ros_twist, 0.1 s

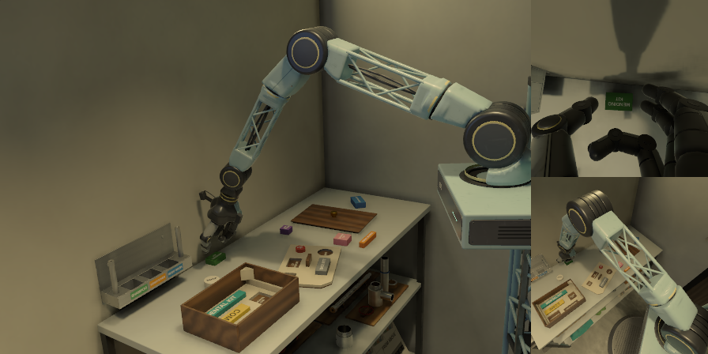R 852 -320 76, 37 -18 -91, -41 -91 2, 72, tips 0 -48 176, 30 46 178, 0 47 178, -30 -25 119. Camera 395 1313 838, 16 -94 -31, -99 -14 -6

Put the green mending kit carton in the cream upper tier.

twist: {linear: {x: 0.004, y: -0.007, z: -0.048}, angular: {x: 0.00, y: 0.00, z: 0.00}}
gripper: {position: 0.072}
thumb: {thumb_x: 0.000, thumb_y: 0.000, thumb_z: 0.000}
index: {index_x: 0.000, index_y: 0.000, index_z: 0.000}
middle: {middle_x: 0.000, middle_y: 0.000, middle_z: 0.000}
ring: {ring_x: 0.000, ring_y: 0.000, ring_z: 0.000}
